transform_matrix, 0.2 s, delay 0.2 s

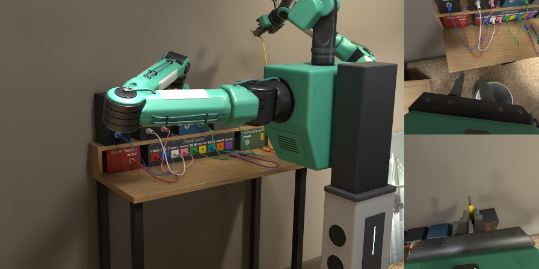R 717 -296 547, 87 -1 -49, -2 -100 0, 12. L 433 326 287, 44 -15 -89, -35 -94 -1, 34. Base. Camera -1108 1249 632, 80 -55 -22, -56 -83 1
right matrix: 0.490 -0.015 0.871 0.717 -0.005 -1.000 -0.015 -0.296 0.872 0.003 -0.490 0.547; gripper: 0.012
left matrix: 0.829 -0.346 0.440 0.433 -0.311 -0.938 -0.153 0.326 0.465 -0.010 -0.885 0.287; gripper: 0.034
base: 0.000 0.000 0.000

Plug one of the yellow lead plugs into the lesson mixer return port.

right matrix: 0.499 -0.014 0.866 0.731 -0.005 -1.000 -0.013 -0.305 0.866 0.002 -0.499 0.518; gripper: 0.000
left matrix: 0.829 -0.346 0.439 0.433 -0.311 -0.938 -0.153 0.326 0.465 -0.010 -0.885 0.287
